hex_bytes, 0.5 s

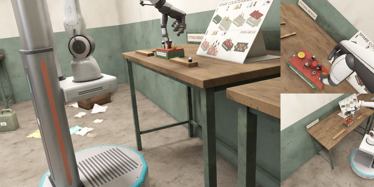R 180 87 1343, 4 100 3, 87 -5 49, 40, tips 22 19 176, 23 99 157, 9 62 105, -14 57 94, -30 55 84. Base. Camera 1058, -3 28 96, 99 11 0

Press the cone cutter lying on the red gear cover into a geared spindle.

7FF7FA87380480081BE028248D970F8017BB802800800800800800800800800800800800800
